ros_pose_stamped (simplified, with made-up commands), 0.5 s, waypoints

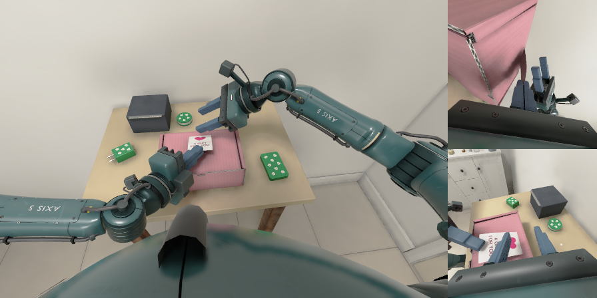R 512 -12 137, 24 79 -57, 97 -18 16, 49. L 421 9 118, 78 -59 -21, 26 0 97, 0. Base. Head -8 50. Camera 106 -11 497, 64 -9 -77, -14 -99 0
right_pose: {position: {x: 0.5118, y: -0.0123, z: 0.1372}, orientation: {x: -0.656, y: -0.595, z: -0.399, w: 0.237}}
right_gripper: {position: 0.0488}
left_pose: {position: {x: 0.4213, y: 0.0087, z: 0.1178}, orientation: {x: 0.667, y: 0.400, z: 0.235, w: 0.583}}
left_gripper: {position: 0.0003}
base: {forward: 0.0000, left: 0.0000, turn_left: 0.000}
head: {pan: -0.140, tilt: 0.871}

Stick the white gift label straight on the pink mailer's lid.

right_pose: {position: {x: 0.5117, y: -0.0126, z: 0.1300}, orientation: {x: -0.656, y: -0.595, z: -0.400, w: 0.237}}
left_pose: {position: {x: 0.4187, y: 0.0105, z: 0.1099}, orientation: {x: 0.668, y: 0.400, z: 0.234, w: 0.583}}
left_gripper: {position: 0.0000}
base: {forward: 0.0000, left: 0.0001, turn_left: 0.000}
